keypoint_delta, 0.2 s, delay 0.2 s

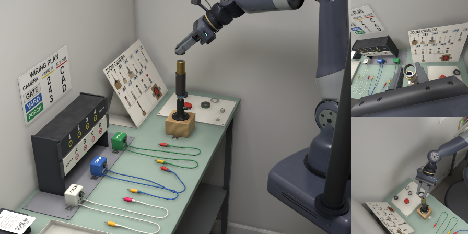R 15 614 1559, -74 67 4, 6 0 100, 33. Camera 912, 0 49 87, 100 0 0

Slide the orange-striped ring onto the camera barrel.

R502515487500501506499501496
